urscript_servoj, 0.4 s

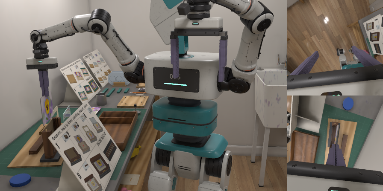R joints 144 7 105 90 37 76 71, 299 -580 300, 4 2 -100, 45 -89 0, 2. L joints 150 17 -134 58 -34 108 -153, 466 204 479, 0 0 -100, 0 -100 0, 128. Torso joints 349. Base. Camera 1379 509 704, -85 -45 -28, -46 89 -4
servoj([2.5146, 0.1174, 1.8384, 1.5776, 0.6397, 1.3326, 1.2401]) # right
rq_move(251) # right
servoj([2.6259, 0.2995, -2.3349, 1.0073, -0.5967, 1.8879, -2.6773]) # left
rq_move(0) # left
set_torso([0.349])
set_base([0.000, 0.000, 0.0000])

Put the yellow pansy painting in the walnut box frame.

servoj([2.5005, 0.1222, 1.8558, 1.6203, 0.6568, 1.2839, 1.2053]) # right
rq_move(255) # right
set_base([0.000, 0.000, 0.0003])
